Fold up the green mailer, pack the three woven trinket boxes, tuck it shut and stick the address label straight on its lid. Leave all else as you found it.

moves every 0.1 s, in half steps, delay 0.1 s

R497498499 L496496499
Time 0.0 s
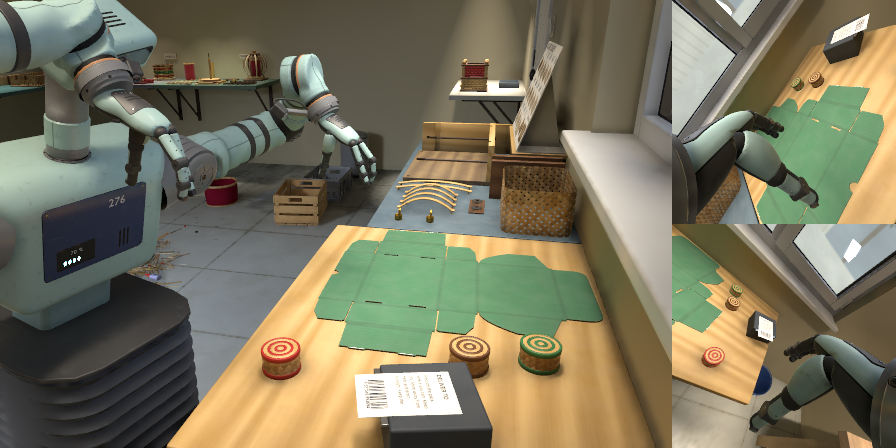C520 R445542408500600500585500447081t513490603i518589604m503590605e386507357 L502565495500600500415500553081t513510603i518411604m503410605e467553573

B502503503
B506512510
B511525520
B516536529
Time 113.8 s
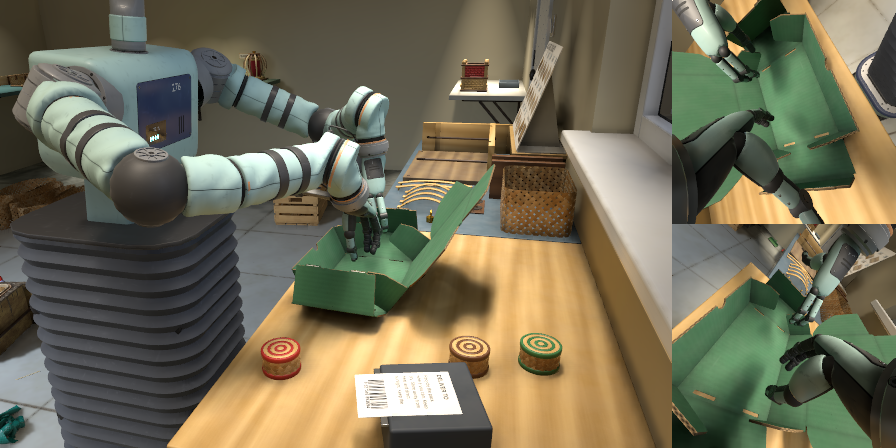C520 R509593469498600491555509583036t513521605i517571606m503568605e443542406 L516588515503586551481450585081t513531589i517390590m503389591e491558579

R496498501t500501500i500492500m500498500
Rt501512497i500494499m500497499
Rt501500500i500498500m500497500
R498496501t500502500i500497500m500498500
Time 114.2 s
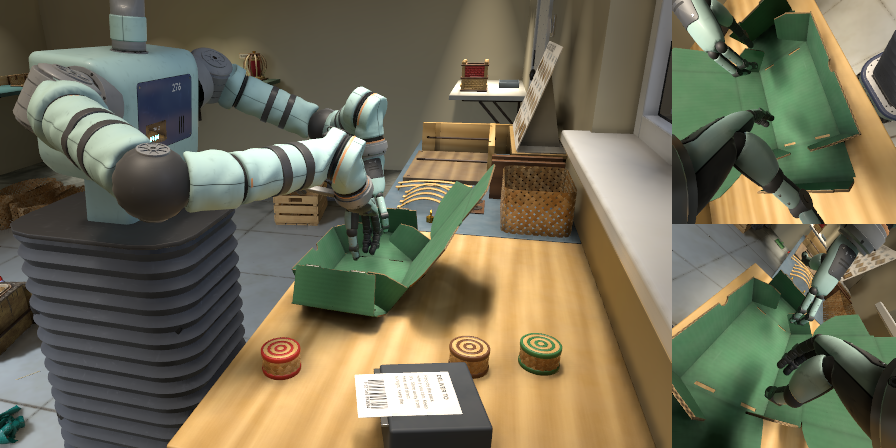C520 R509592468497599490553510584026t513523604i517561605m503561605e443541406 L516588515503586551479451584081t513531589i517390590m503389591e491558580

R503492495498496501500t500494501 L496496501497496499500
R506484486494488502500 L494496502494490495500
R512476471489480504500 L494498502491482492500
R518468457483474505500 L494500502489472491500
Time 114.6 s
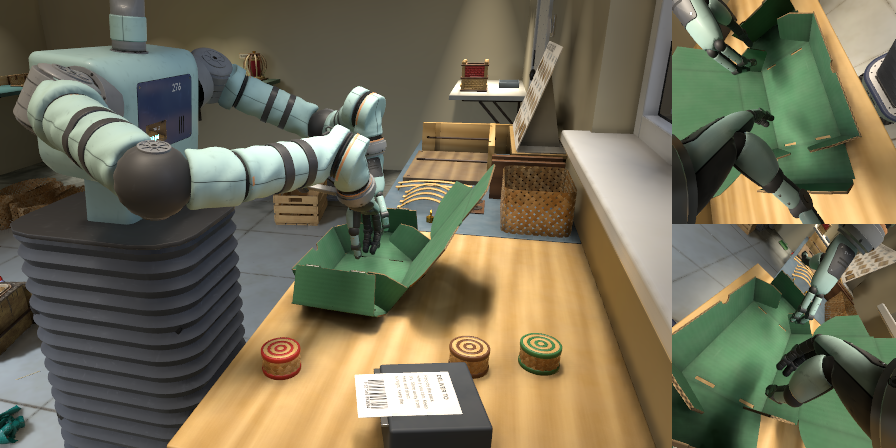C520 R510591466497599488549512586025t513522604i517559605m503559605e444540406 L516588515502587549476453585081t513531589i517390590m503389591e491558581

R516482459485476507500 L494502502489468491500
R512510471489482506500 L492502501487468492500
R505520484492490502500 L491502499486468490500
R500510494 L492502501488466489500e488520508
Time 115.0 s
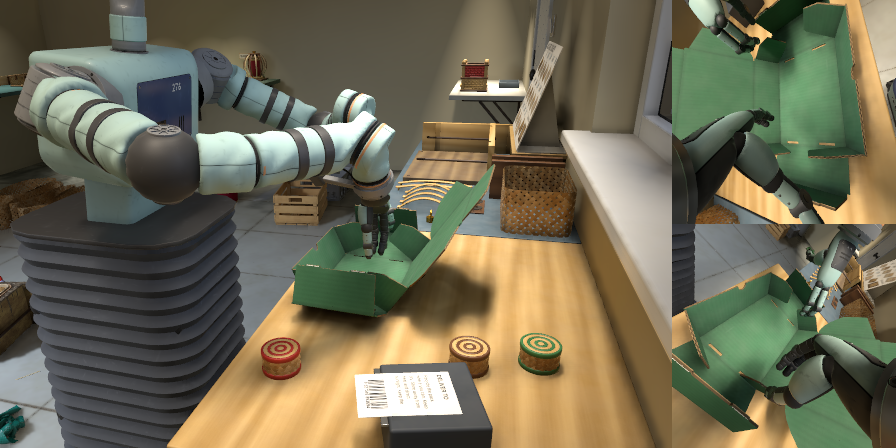C520 R514588458496597477533523592026t513520604i517558605m503559605e447537409 L514589515498591541454462580081t513531589i517390590m503389591e489561584

L492502501488466489500
L492502501487468492500
L492502501487468492500
L492504501488468489500
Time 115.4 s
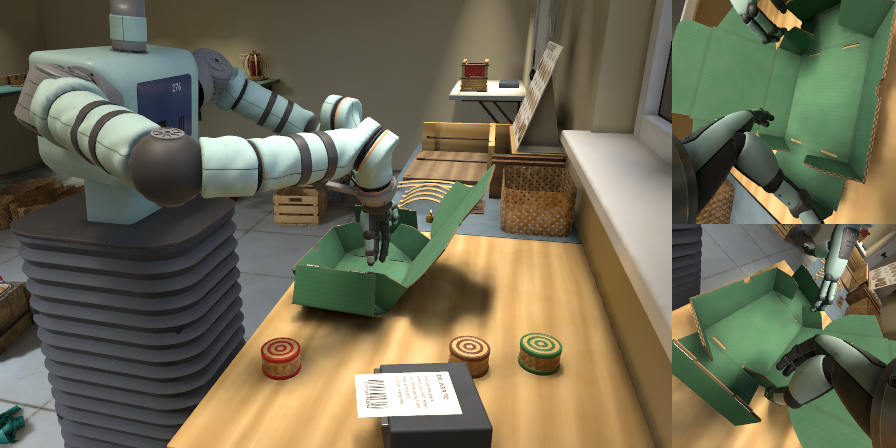C520 R514590457496597476532524592026t513520604i517558605m503559605e448537409 L513590515495595531432474568081t513531589i517390590m503389591e487564586

L492504501488468489500
L490504501487468492500
L490502501487468492500
L492502501488468489500
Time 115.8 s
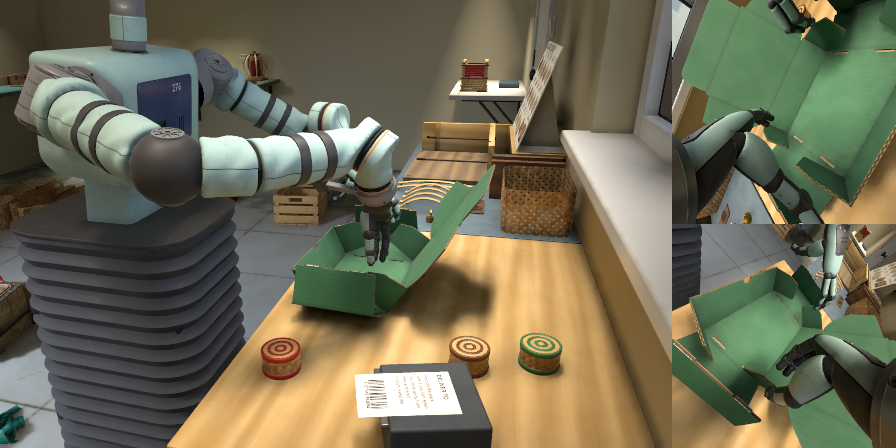C520 R514590457496597476532524592026t513520604i517558605m503559605e448537409 L512592514496598521415486551081t513531589i517390590m503389591e484567588

L492504501488468489500
L489504499487468492500
L489504499487468492500
L490504501488468489500
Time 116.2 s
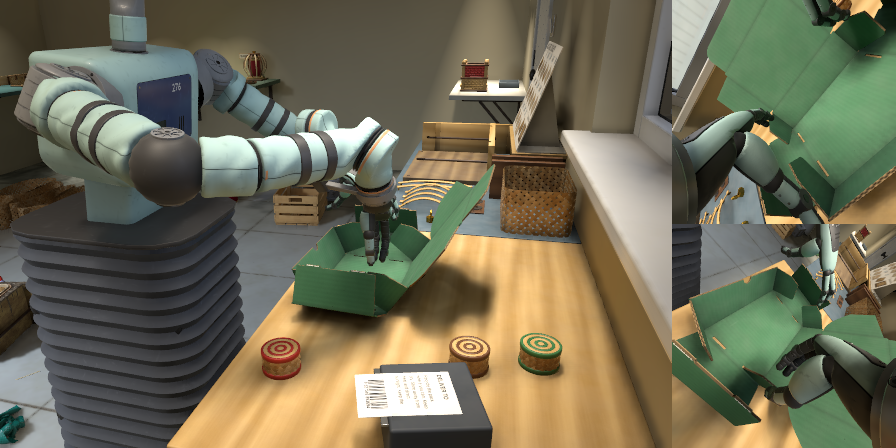C520 R514590457496597476532524592026t513520604i517558605m503559605e448537409 L510593514499599510404496529081t513531589i517390590m503389591e481572587

L490502501488468489500
L489502499489468491500
L494502500491476492500
hold
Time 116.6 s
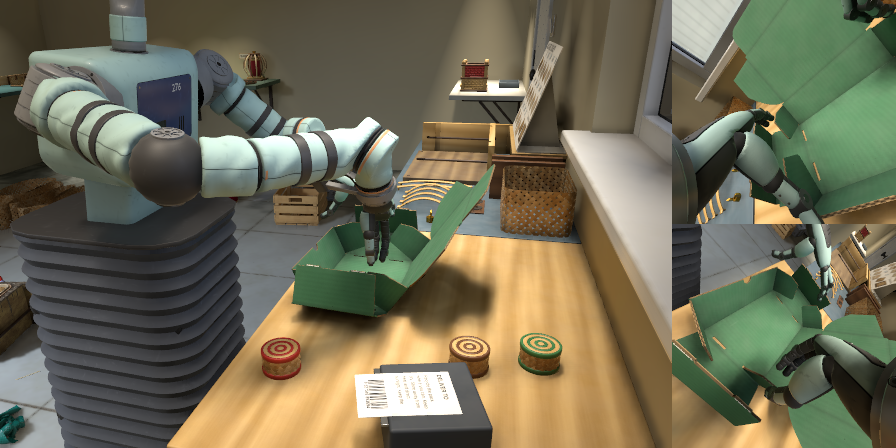C520 R514590457496597476532524592026t513520604i517558605m503559605e448537409 L509594514505600501400505504081t513531589i517390590m503389591e477578584

L498498501500498500500
hold
L496498501500500500500
hold
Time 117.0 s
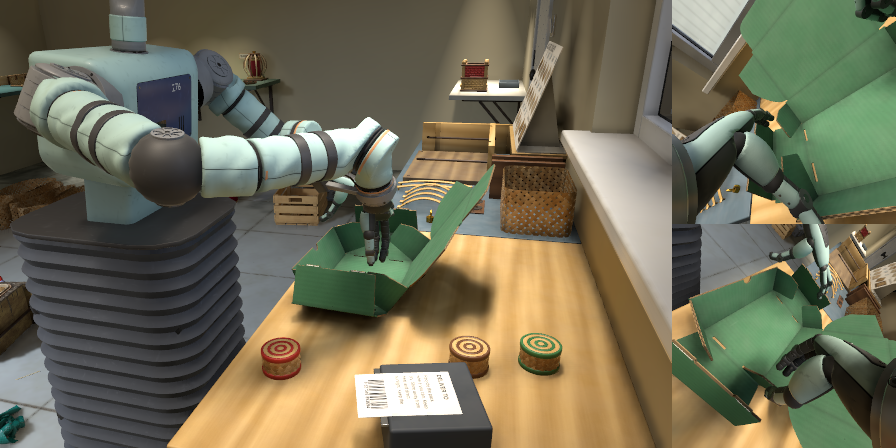C520 R514590457496597476532524592026t513520604i517558605m503559605e448537409 L509595513506600500400506499081t513531589i517390590m503389591e475579583

L498496501
R499496503
hold
hold
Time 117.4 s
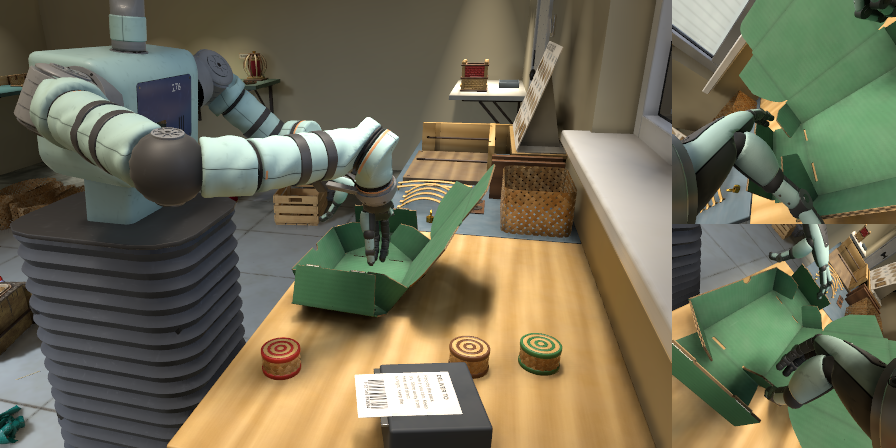C520 R514590457496597476532524592026t513520604i517558605m503559605e448537409 L509595513507600500400507499081t513531589i517390590m503389591e475579583

R498500501
R496514501t500502500i500499500
R496530499t500508498i500496499m500498499
R497532499t500502500i500499500m500499500
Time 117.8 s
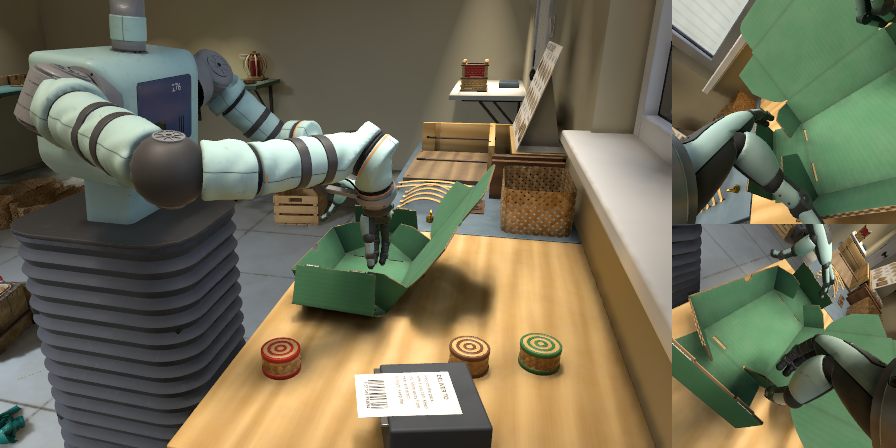C520 R514593457496597476532524592025t513521604i517558605m503559605e448538409 L508595513507600500400507499081t513531589i517390590m503389591e475579583

R498528501t500507498i500496499m500497499
R498524501t500497501i501501501m500499501
R498522501t500501500i500499500m500499500
R498512501t500496501i500502500
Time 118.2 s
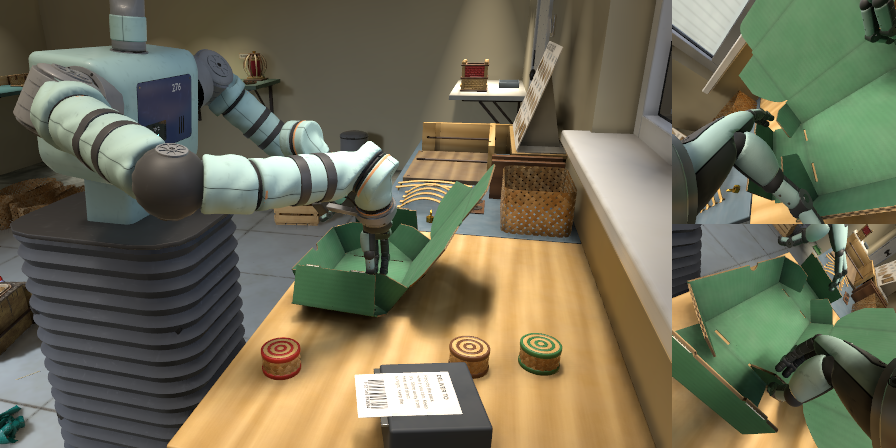C520 R514599457496597476532524592019t513525604i518556605m503557605e447542410 L509595513507600500400507499081t513531589i517390590m503389591e475579583

Ri500501500
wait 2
Rt500504500i500496500m500496500
hold
Rt500504500i500496500m500496500
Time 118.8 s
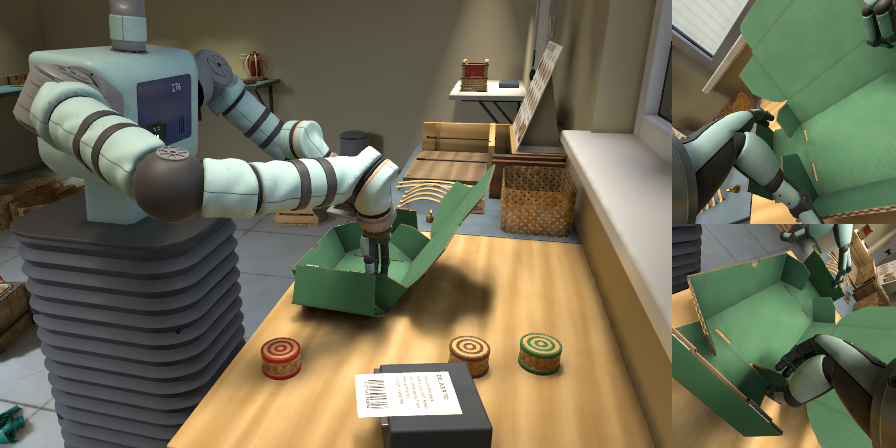C520 R514601457496597476532524592020t513523604i518556605m503556605e447543411 L509595513507600500400507499081t513531589i517390590m503389591e475579583

Rt500504500i500496500m500496500
Ri500496500m500496500
Rt500503500i500495500m500496500
Rt500504500i500495500m500496500
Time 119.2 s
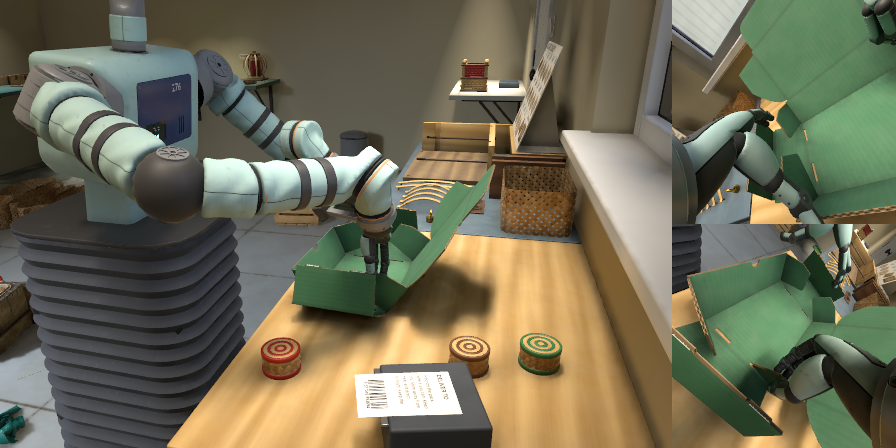C520 R514601457496597476532524592010t513528604i518551605m503550605e447543411 L509595513507600500400507499081t513531589i517390590m503389591e475579583

Ri500495500m500496500
Rt499504500i500495500m500496500
Rt500501500i500496500m500501500
Rt501510496i500494497m500497498
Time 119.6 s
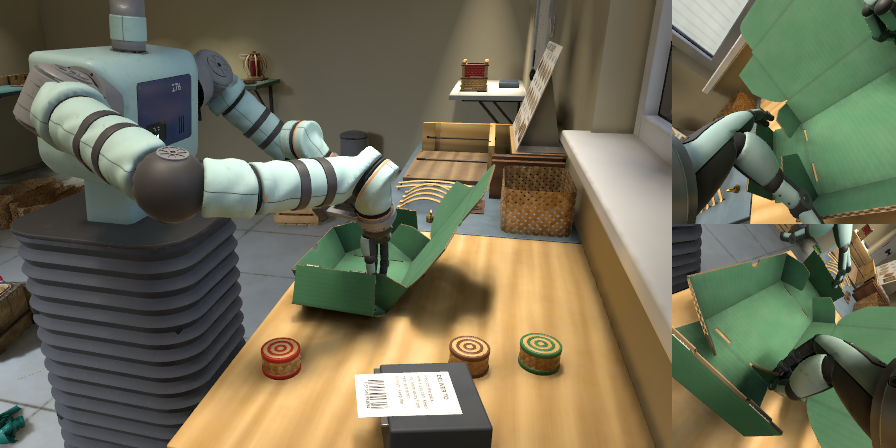C520 R514601457496597476532524592003t513531605i518545606m503547605e447543411 L509595513507600500400507499081t513531589i517390590m503389591e475579583

Rt502521491i499488494m500494497
Rt504527485i498484490m501491495
Rt503525487
Rt503525487i498483491m501491496
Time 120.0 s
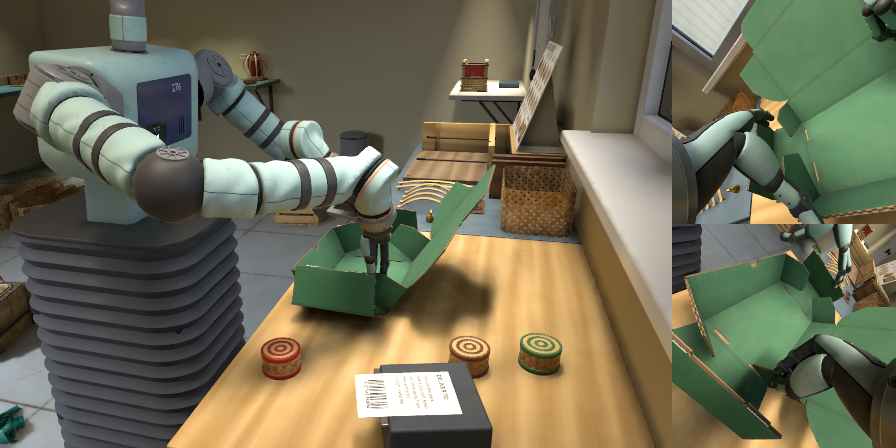C520 R514601457496597476532524592000t513534604i518544605m503545604e447543411 L509595513507600500400507499081t513531589i517390590m503389591e475579583

hold
R492498502498500494500
R485502507493500485500
R480506510491500478500
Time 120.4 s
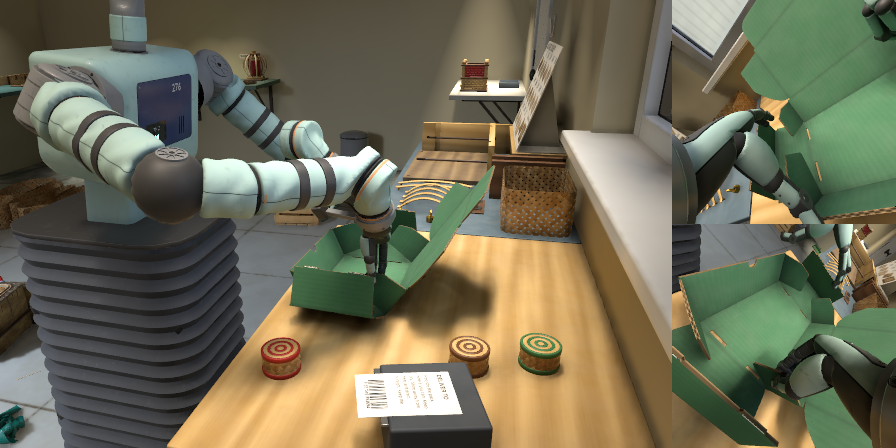C520 R513601457498597476532524592000t514534603i517544605m505544604e446543410 L509595513507600500400507499081t513531589i517390590m503389591e475579583

R478508511490500476500
R478508511490498476500
R480510509490498476500
R482512510490498476500
